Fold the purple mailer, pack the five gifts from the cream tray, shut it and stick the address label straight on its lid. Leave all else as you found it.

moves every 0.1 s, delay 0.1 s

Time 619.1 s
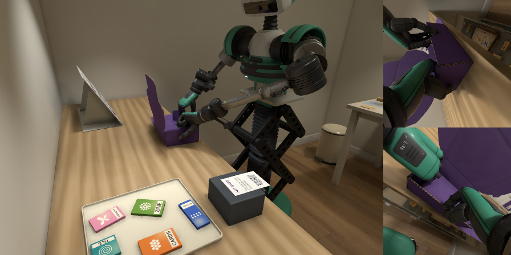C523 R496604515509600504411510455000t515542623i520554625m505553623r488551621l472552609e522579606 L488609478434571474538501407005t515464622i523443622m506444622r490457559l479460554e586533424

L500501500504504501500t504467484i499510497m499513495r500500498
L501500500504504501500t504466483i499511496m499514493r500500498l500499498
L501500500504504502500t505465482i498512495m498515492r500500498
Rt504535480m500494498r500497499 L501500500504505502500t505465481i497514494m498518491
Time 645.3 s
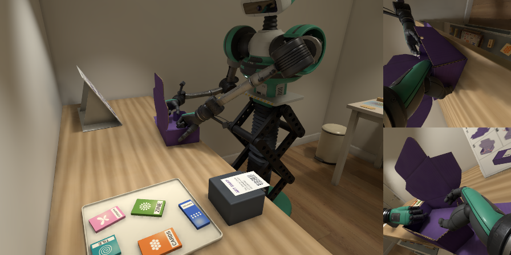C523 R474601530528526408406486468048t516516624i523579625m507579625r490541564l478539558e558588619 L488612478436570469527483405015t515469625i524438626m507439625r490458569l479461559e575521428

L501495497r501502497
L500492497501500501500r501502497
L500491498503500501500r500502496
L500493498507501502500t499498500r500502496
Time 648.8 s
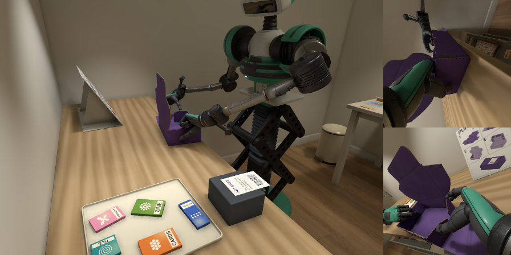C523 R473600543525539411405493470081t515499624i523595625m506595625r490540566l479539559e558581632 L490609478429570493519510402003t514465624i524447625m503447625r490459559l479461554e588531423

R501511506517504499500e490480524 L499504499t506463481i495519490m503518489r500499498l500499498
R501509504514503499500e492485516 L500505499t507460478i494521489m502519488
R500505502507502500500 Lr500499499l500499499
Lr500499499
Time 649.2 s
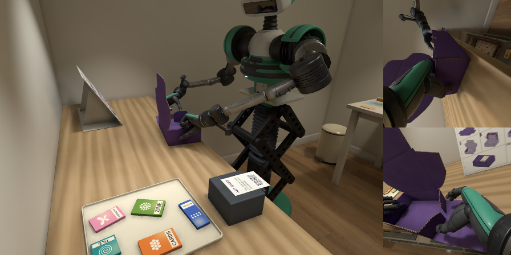C523 R473605545521557420403500475081t515499624i523595625m506595625r490540566l479539559e555575639 L489609478428569493519510402003t514465624i524447625m506447625r490458557l478459552e588532423

Ll500499499
hold
R501500494504500500500
R504502484510499502500
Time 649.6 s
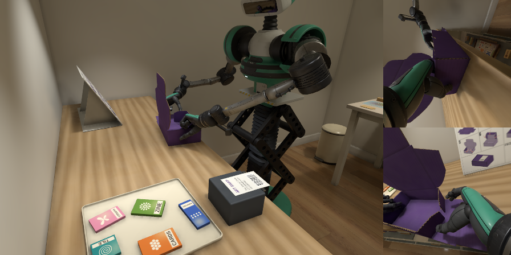C523 R473605544520559422403500475081t515499624i523595625m506595625r490540566l479539559e555575639 L489609478428569493519510402003t514465624i524447625m506447625r490457556l478458551e588532423

R505503477512499503500
R505502476510500503500
R506501477506500502500
R507500477
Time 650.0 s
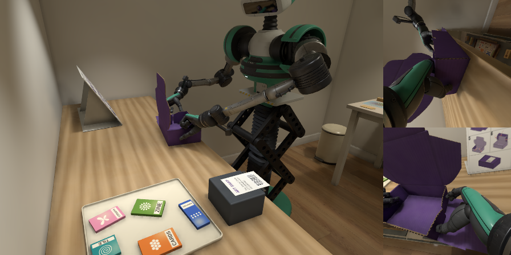C523 R476607534518570431403500474081t514499624i523595625m506595625r490540566l479539559e551578634 L489609478428569493519510402003t514465624i524447625m506447625r490457556l478458551e588532423

R507500478i501500500
R506500479 L500505500500501499500
R506500481
R505500483
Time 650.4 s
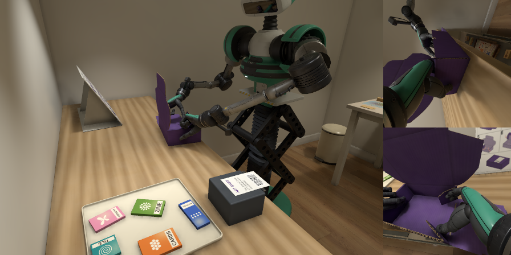C523 R478607527518570431403500474080t514500624i524594625m506595625r490540566l479539559e551582628 L489609478428570494519510402003t514465624i524447625m506447625r490457556l478458551e588531423

R503500488
R501500494t501499500
Rt501498500
hold
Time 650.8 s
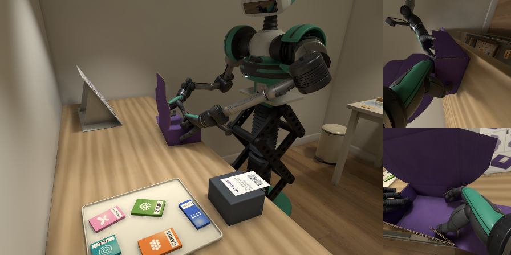C523 R479607523518570431403500474081t515499624i524595625m506595625r490540566l479539559e551584625 L489609478428570494519510402003t514465624i524447625m506447625r490457556l478458551e588531423

Rt501498500
hold
Rt501499500
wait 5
R498500505m501501500
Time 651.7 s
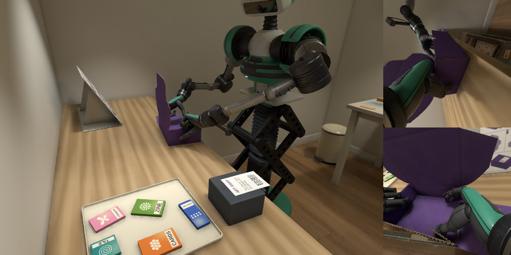C523 R479607524518570431403500474081t515499625i524595625m506595625r490540566l479539559e551584625 L489609478428570494519510402003t514465624i524447625m506447625r490457556l478458551e588531423

R495500514
R493500520
R492500521
R493501520m499500500
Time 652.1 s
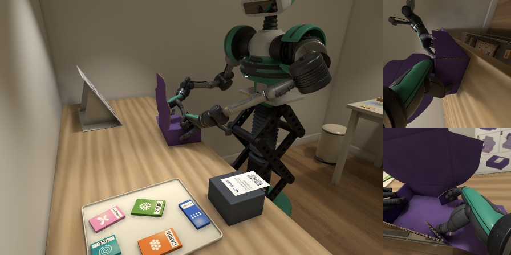C523 R476606532518570431403500474081t516499625i524594625m507595625r490540566l479539559e551580631 L489609478428570494519510402003t514465624i524447625m506447625r490457556l478458551e588531423

R493500518i499501500
R494500517t499499500
R494499516501500500500t499500500
R495499512
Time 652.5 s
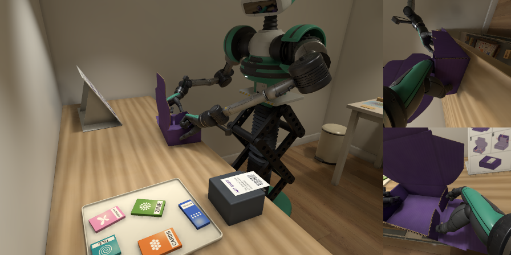C523 R474606538518571432403500474083t515498624i523595625m506595625r490540566l479539559e551576636 L489609478428570494519510402003t514465624i524447625m506447625r490457556l478458551e588531423

Ri501499500
R499501501
hold
hold
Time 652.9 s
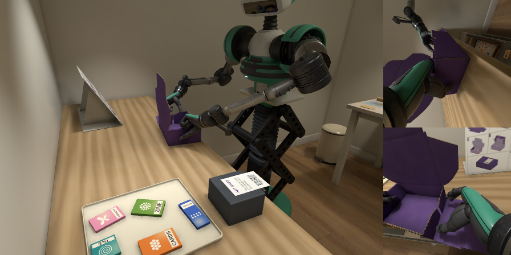C523 R474606540518571432403500474082t515498625i524594625m506595625r490540566l479539559e551576637 L489609478428570494519510402003t514465624i524447625m506447625r490457556l478458551e588531423

hold
R503498507503497506500t500502500i500497500m500497500 L500503500t504469486i496517492m499514492
R507496515507494512500t500504500i500495500m500495500 L500500499t501489497i498506498m500505498
R509495518508492515500t500504500i500495500m500495500 L500496500500500499500t500501500i502500500m500499500
R509495518508492515500t500504500i500496500m500495500 L500490500500500499500t501501500i504499500
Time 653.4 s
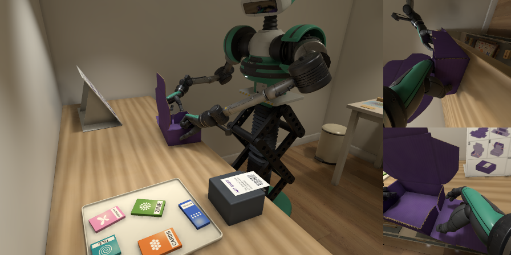C523 R476605544513577438406491469075t515501625i524591625m506592625r490540566l479539559e553571643 L490609478429570494519510402005t514465624i520446626m506446625r490457556l478458551e587530423

R509495517508492515500t499500500i500499500m500499500 L500481501500500497500t500501499i501498499m500499499
R509496517508492515500t500509500i499495500m500496499r500500499l500500499 L500474501500499495500t500501499i501498499m500498499
R509496518508492515500t500501500i500499500m500499500r499500500l500500501 L499471504501499493500t500504500i501493500m500493500r500501502l500501501
R509496518508492515500t501506500i500497500m500496500l499500500 L499473508501499490500t500510500i501488500m500487499r500503503
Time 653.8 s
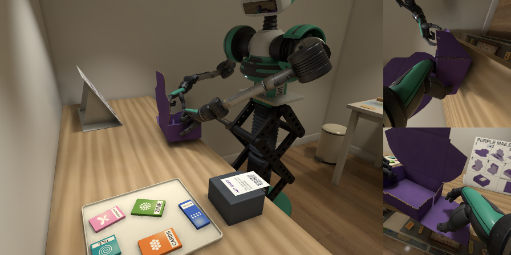C523 R479604552501586449414475455066t515506625i524586625m506588625r490540565l479539559e558562651 L490601479433574493520510403010t515468624i524443625m506443625r490457556l478458551e584517424

R509497516508492515500t500498500i500502500m500501501r500500501l500500501 L496481515501499487500t500514500i500484500m500483500r500502506l501502505
R509499514508493514500m500501500 L493489521501498485500t500512500i500487500m500487500l501501504
R508501512508493514500 L492497524501497483500t500505501r500500503l501502504
R509502509508492515500 L492502525501497482500r500500502l500501504
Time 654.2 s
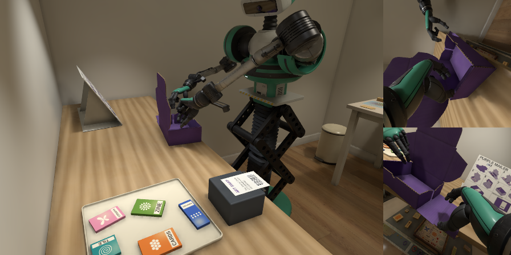C523 R482603560487590459427463443067t515506625i524588625m506588625r490540566l479539560e563554655 L489594486448585494524508403040t515482624i524427625m506426625r490460562l479460555e570498436

R509504506508492515500 L493508522501498482500r500500502l500500504e466485540
R509505504508492515500 L494513518501498482500r500500502e472502530
R510505503508493514500 L497518513501498482500r500500502e477510523
R510505502508493514500 L498522509501498484500r500500502e479518518
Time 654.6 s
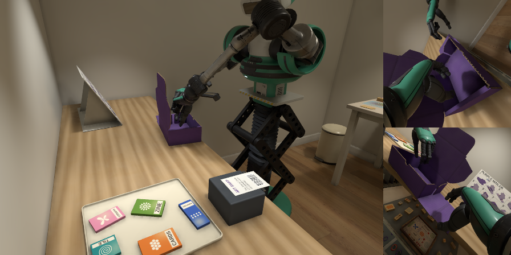C523 R485605563470590468444456430068t515506625i524588625m506588625r490540566l479539560e567551657 L486599495473596495528503404041t515482625i524425625m506425625r490460564l478461559e557496451

R509506502508492515500 L499526505501498489500e486524507
R509506503508492515500 L499527503501499495500
R509506503508493515500 L500524501e496525495
R509506503507493515500 L501520501500500500500e498521495
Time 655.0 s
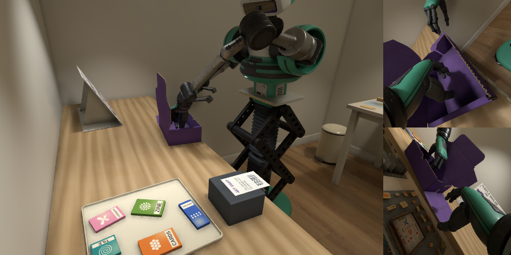C523 R489607564452584475465455418068t515506625i524588625m506588625r490540566l479539560e572551657 L486611497487599496530500405041t515481625i524425625m506425625r490460566l478461559e553506452

R509506503508492515500 L501515500e500518494
R509506504508492515500 L500510499
R509508504508493514500 L501509499
R508508503508493514500
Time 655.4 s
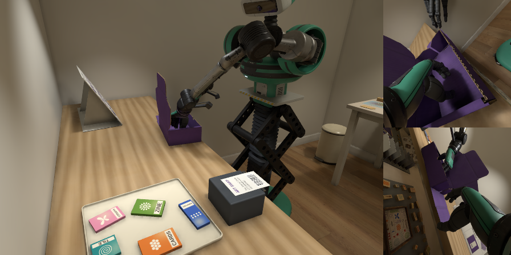C523 R492609566438575478482459411068t515506625i524588625m506588625r490540566l479539560e576549657 L486614498486599497530501405041t514482625i524426624m506425625r490460566l478461559e553511450

R506508502508492514500 Lt501500499i500498501
R505509502508492514500
R504510501508492515500
R503511500508492515500 Li500497502
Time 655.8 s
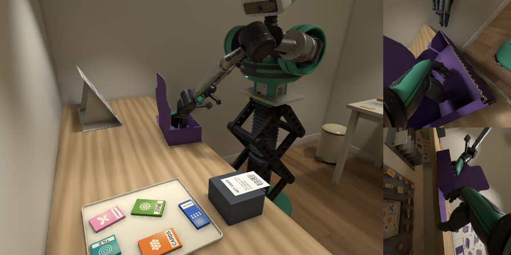C523 R495612567425563479501469405068t515506625i524588625m506588625r490540566l479539560e579550656 L486614498486599497530502405041t515482624i524427624m506425625r490460566l478461559e553511450

R501513499508493515500 Li500496502
R499514498508493515500
R498514498508492514500 L500509498i500495501
R497515498508492514500
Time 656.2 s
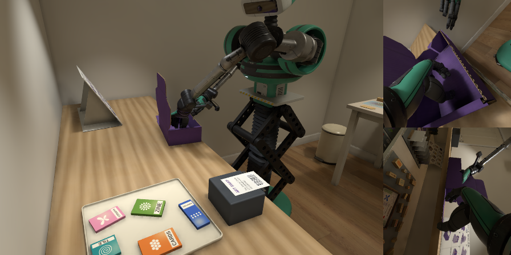C523 R495618566414545476519485403068t515506625i524588625m506588625r490540566l479539560e580554654 L487614498486599498530502405041t515482624i523427625m506425625r490460566l478461559e553511450

R495515497507493513500 Li500494501
R493514497506494511500
R489511496505496508500
R484507494503497505500 Li501493501
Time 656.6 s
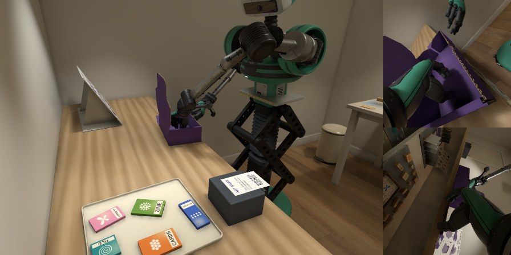C523 R492623565410532472529498404068t515506625i524588625m506588625r490540566l479539560e578560651 L487614498486599498530502405041t515482624i523427625m506425625r490460566l478461559e553511450

R479505493502498502500
R478504494 Li501493502
R486502496 Li501493502
R495501498500500500500
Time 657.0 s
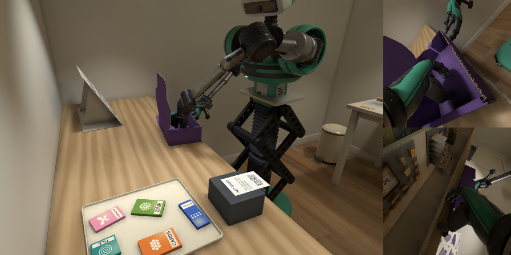C523 R485625563409531471531500405068t515506625i524588625m506588625r490540566l479539560e571563650 L486614498486599498530502405041t515482624i524426625m506425625r490460566l478461559e553511450

Li501492501
R499500500
R498499500 Li500491501
R498494500
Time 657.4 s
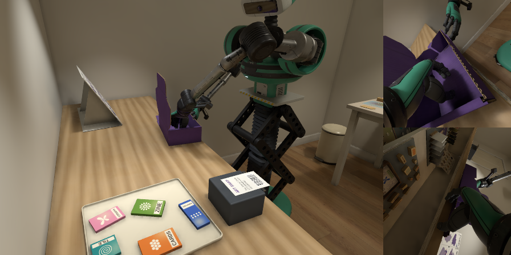C523 R485624562409530471531500405068t515506625i524588625m506588625r490540566l479539560e571563650 L486614498486599498530502405041t515482624i524426625m506425625r490460566l478461559e553511450

R499488500 L500509499
R500486500 Le499506500
R499485500
R498484500 L500508499i501491501
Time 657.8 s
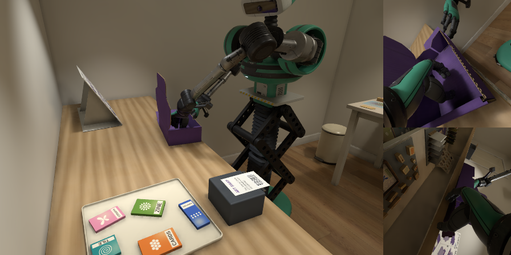C523 R485619563409531471531501405068t515506625i524588625m507588625r490540566l479539560e571560652 L487614498486599498530502405041t515482624i524426625m506425625r490460566l478461559e554512449

R497484500 Le499503501
R495487499 Li501491501
R492490497499500499500 Le499506500
R493491495500500498500 L501508500498500499500
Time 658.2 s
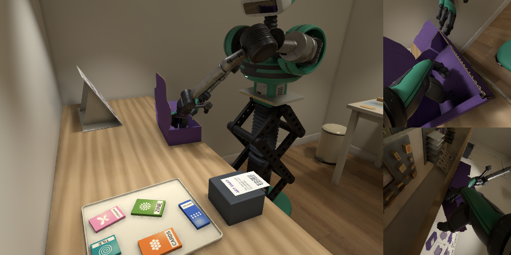C523 R484614563409531471531501405067t515506625i524588625m507588625r490540566l479539560e569557654 L486614497486599498530502405042t515482624i523424626m506425625r490460566l478461559e554513448

R495490493500499497500m498501501
R497487493500497493500 Li502494500
R496483495500495489500m497501501
R494481496500493486500m497501500 Li503496500
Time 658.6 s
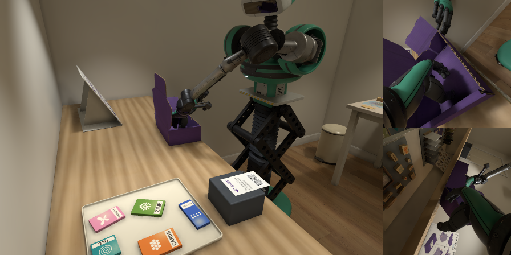C523 R483608560414540467536498407067t515505625i524588625m507588626r490540566l479539560e559549658 L486614497486599497531502405043t515481624i522422625m506425625r490460566l478461559e554513448

R491480495500491485500 Lt500500501
R491481494499492486500 Li503497501
R493483492498494488500m498502500e474474498 Li504498501
R494484492498495490500e490493498
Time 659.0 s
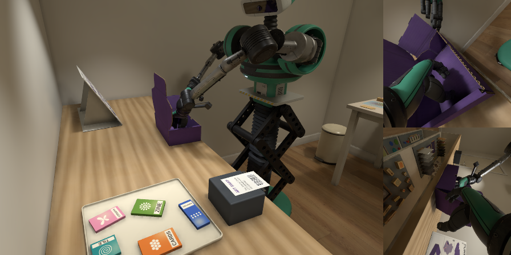C523 R481601557429555456546489412068t515505625i524588625m505588626r490540566l479539560e541531659 L485614497486599497531502405043t515482625i523422625m506425625r490460566l478461559e554513448

R493484491500495489500e488495496 Li503499501
R494484487500494486500m500501500e480491493 Li503499501
R496485482499494485500e475489490 Li503500501
R496488479499495486500m501501499e472489488
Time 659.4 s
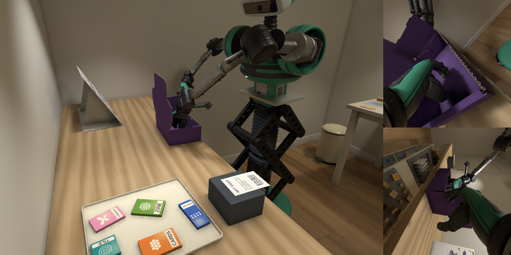C523 R479595552442565450550480416068t515505625i524588625m504588626r490540566l479539560e534528656 L485614498486599497531502405043t515482625i524423626m506425625r490460566l478461559e554513448

R498492477499495487500m501501499e468485484 Li502500501
R499496476498495487500e465482480
R499499476498496488500m501502500e464480475 Li501500501
R500503476498497488500i500507500m501500501e466483472
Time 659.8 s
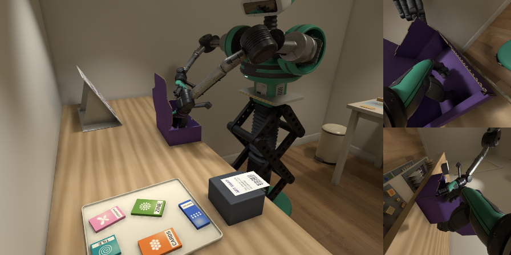C523 R479592541462574444551467421065t515505625i523581625m506589625r490540566l479539560e519521648 L485614498486599497531502405041t515482625i524425626m506425625r490460566l478461559e554513448

R502510477499497487500i501509500e469488471 Li501498500
R503516481501498488500i501509500m500499500e473493472
R502513488501499493500i501507500e484497482
R500506495500500497500i501504500e493498492
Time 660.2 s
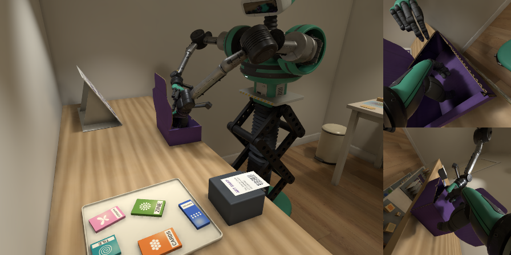C523 R481597534476579443548459423069t515505625i523590625m506589625r490540566l479539560e508517637 L486614498486599498531502405042t515482625i524425625m506425625r490460566l478461559e554513448

Re499498499
Ri501500500
Ri501498500 Li501499501
Ri501499500m500498500
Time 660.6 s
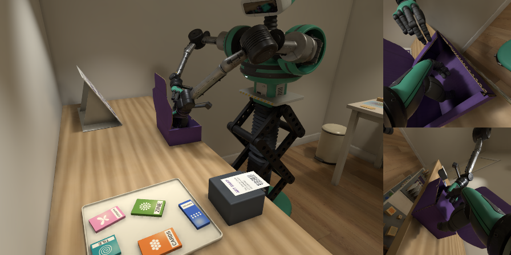C523 R481597533477578443548458423070t515505625i524593625m506588625r490540566l479539560e508517636 L486614498486599497531502405042t515482625i524424625m506425625r490460566l478461559e554513448

R497504498500499500500t500504500i500495500m500495500e494498492
R494506495499497500500i500494500e489496485
R492507493499496500500e485494478
R491508492499496499500t500503499i500494500e485492476 Li501500500
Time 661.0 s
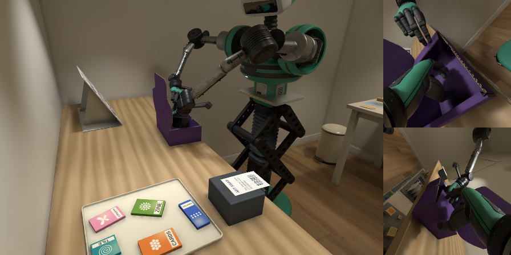C523 R480599531479578441550457425063t515509625i524589625m506584625r490540566l479539560e504515631 L486614498486599497531502405042t515482625i524425626m506425625r490460566l478461559e554513448

R491507492498497499500t500499500i500499500e485493474
R492507493498497500500t500506500i500495501m500496500r500500499l500500499e486492472
R494505495t501516499i499490500m500491499r500500497l500500497e491496481
R497502497500499500500t501522497i499487500m500488498l501500497e496499491
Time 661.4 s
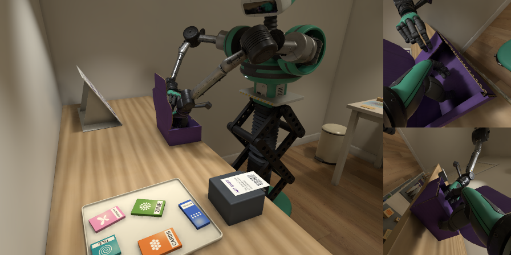C523 R477601529482576438553454429056t516512625i524585626m506580625r490540565l479539559e499512620 L486614498486599497530502405042t515482625i524425625m506425625r490460566l478461559e554513448

Rt499512499i500493500m500495499r500500497e499501498
Rt499503500i500501500m500503501r500500497l501501498 Li501499501
Rt499500500l500500498 Lt500500499
Rt499499500i500503500m500504501r500500497l500500498 Li501497501
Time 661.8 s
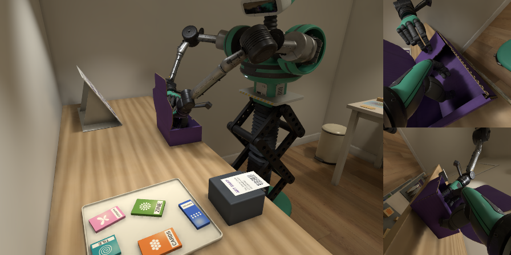C523 R476602529483577438553454429048t516515624i523581625m506576625r490540562l479540556e498512620 L486614498486599497530501405041t515482625i524427625m506425625r490460566l478461559e554513448

Rt499499500i501502500m500502500r500501498l500500498 Li501497501
Rt499499500i501502500m500502500l500501499 Li501496501
R499501498501501502500t499503500i501499500m500500499r499501501l500501500
R497504497504504506500m500499500l500500502e500494499
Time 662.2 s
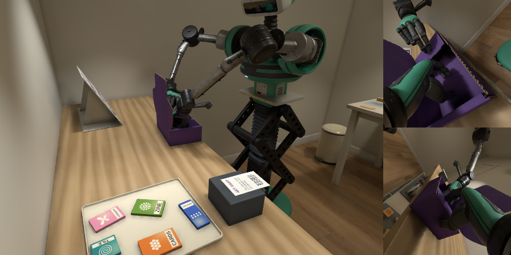C523 R477602529482577438553455428054t515513624i524584625m506579625r490541560l479540554e498512620 L486614498486599497530502405041t515482624i524426625m506425625r490460566l478461559e554513448

R496506496506506510500t499507499i500495500m500496500r500500502e501493501
R496507496507506512500m500496500e502498504 Li501496502
R495507497507506512500t499506500i500494500r500500502e502501506
R495507496506507511500t499505500i500494500m500497500l501500501e503504508 Li501495501
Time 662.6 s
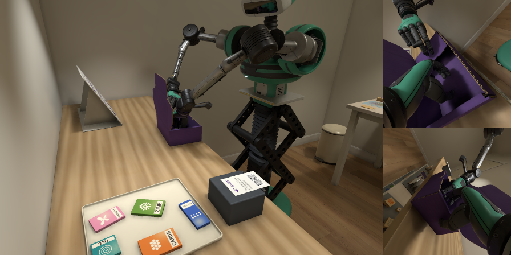C523 R475604528466578447553469421047t515517624i524582625m506576625r490541562l478540556e499511621 L486614498486599497530502405041t515482624i524426626m506425625r490460566l478461559e554513448

R495507497506507510500t499505500e503508508
R495507498506507509500t499506500i500495500m500497500e502509506
R495506498506506509500i500495500m500497500e500505501 Li501495501
R497506499505506508500t500505499i499494499e498500497
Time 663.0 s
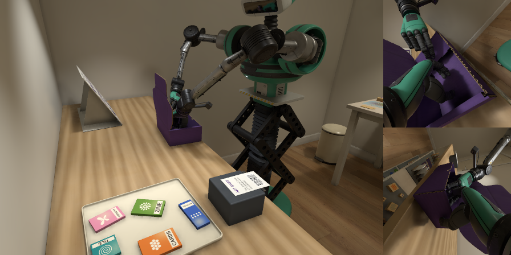C523 R473606527450576458547483414041t514520624i524579625m506572625r490541563l479540557e500513624 L486614498486599497530502405041t515482624i524426625m506425625r490460566l478461559e554513448

R497505498505505507500t501507499i499493500m500496500e496496491 L502508499
R496507499505506508500t501509498i499493499m500496499r500500499
R495506499505507508500t501509498m500496499 Li501494501
R495506501505505507500t501511498i500494499m500496499l500500499
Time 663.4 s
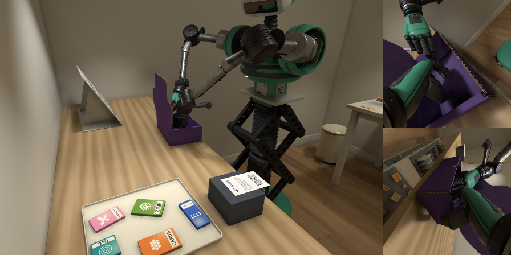C523 R472608527439572468541494409033t514523624i523574625m506568624r490541563l479540557e497508616 L486614498486599497530502405041t515482624i523426626m506425625r490460566l478461559e554513448

R496503500t502510498i500494499r500500499
R496502500500501501500t502510498i500493499m500496499
R497501499t502511498m500496499r500500499
Rt502511498i499493499m500496499l500500499 Li502494500
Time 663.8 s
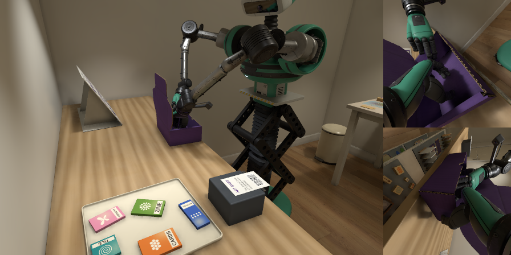C523 R471609528435571472538499408025t514528623i524570624m506565624r490541562l479540556e497506613 L486614498486599497530502405042t515482624i523425626m506425625r490460566l478461559e554513448

Rt503513498i499493499m500495499r500500499
R498501498500500500500t503514497i499493499m500495499r500501498l500500499
Rt503515496i499494499m500494498r500501498l500501498 Li502494501
Ri500495499r500501497
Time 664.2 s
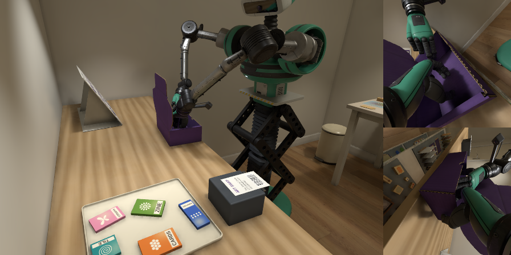C523 R471609528435571473538499408020t514529623i523566624m506562623r490542560l478540555e497506613 L486614498486599497530501405042t515482624i524425625m506425625r490460566l478461559e554513448

Rt503509498i500498500m500498499l501501498
Rt504519495i500494499m499493498
R499501498500500500500t504520494i499493498m499493497 Li502494502
Rt504522493i499491498m499491497
R499502499t504523492m500490496r500500501l500500501
